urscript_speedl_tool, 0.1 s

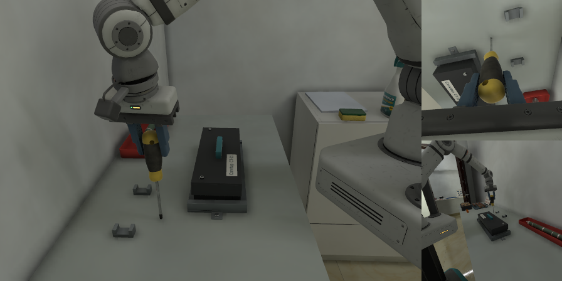R -112 251 507, 5 96 26, -98 0 19, 34. Base. Camera 422, -1 43 90, 100 2 0

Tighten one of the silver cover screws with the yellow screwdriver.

speedl(in_tool([-0.013, 0.000, 0.011, 0.01, 0.75, -0.01]), a=5)
rq_move(181)
set_base([0.000, 0.000, 0.00])
